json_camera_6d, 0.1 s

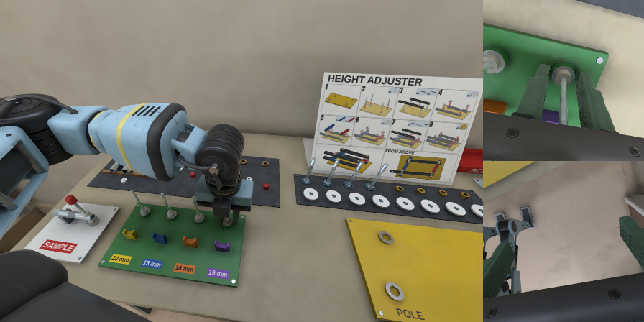R 533 150 52, 0 73 68, 95 21 -23, 110. L -34 137 452, 0 73 68, 99 9 -9, 30. Base. Head 18 43. Camera 1243, 0 -74 -68
{"right": {"position": [0.533, 0.150, 0.052], "rotation": [0.315, -0.644, 0.697, 0.949, 0.213, -0.232], "gripper": 0.110}, "left": {"position": [-0.034, 0.137, 0.452], "rotation": [0.126, -0.673, 0.729, 0.992, 0.088, -0.091], "gripper": 0.030}, "base": [0.000, 0.000, 0.000], "head": [0.318, 0.745]}

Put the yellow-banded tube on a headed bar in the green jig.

{"right": {"position": [0.533, 0.150, 0.052], "rotation": [0.315, -0.644, 0.697, 0.949, 0.213, -0.232], "gripper": 0.110}, "left": {"position": [-0.034, 0.136, 0.452], "rotation": [0.126, -0.672, 0.730, 0.992, 0.087, -0.091], "gripper": 0.030}, "base": [0.000, 0.000, 0.000], "head": [0.316, 0.745]}
